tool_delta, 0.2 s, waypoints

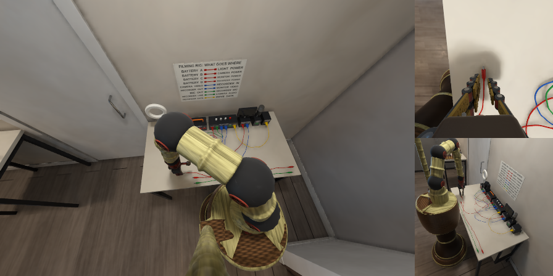R -196 996 267, -2 100 0, -15 0 99, 20. Base. Head -6 61. Camera 1051, 0 88 48, 100 0 0

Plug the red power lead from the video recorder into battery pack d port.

R501500500500500500500 B500500500
